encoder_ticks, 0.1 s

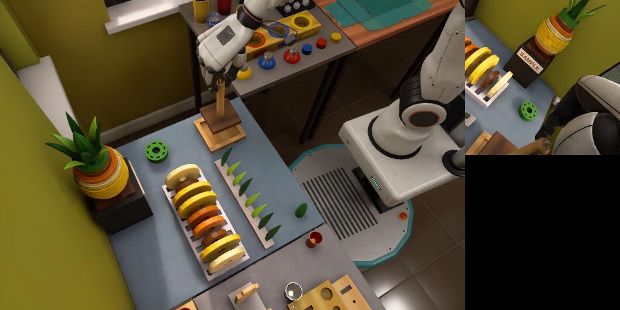R joints 39 3 107 20 52 -82, 551 -267 237, 2 -9 -100, 99 15 0, 6, tips 21 47 176, 22 85 178, 9 64 89, -15 61 80, -31 60 72. Torso joints 461. Base. Camera 793 313 982, -22 -43 -88, -92 39 4
2488,2082,3266,2280,2645,1111,6,21,47,176,22,85,178,9,64,89,-15,61,80,-31,60,72,461,0,0,2048

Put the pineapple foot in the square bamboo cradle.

2476,2089,3273,2272,2624,1126,0,23,71,169,26,60,169,9,64,89,-15,60,80,-30,59,73,461,0,0,2048
